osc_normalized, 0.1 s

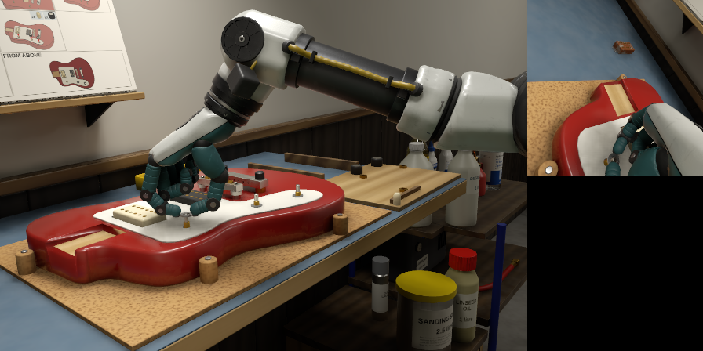R 613 -161 64, 0 0 -100, 97 26 0, 3, tips 18 33 107, 19 58 108, 7 45 64, -10 41 58, -22 41 52. Base. Camera 343 369 258, 29 -93 -24, -96 -29 -4

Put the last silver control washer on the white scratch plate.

[0.001, 0.001, -0.016, 0.000, 0.000, 0.000, 1.00, 0.000, 0.000, 0.000, 0.000, 0.000, 0.000, 0.000, 0.000, 0.000, 0.000, 0.000, 0.000, 0.000, 0.000, 0.000, 0.000, 0.000, 0.000]
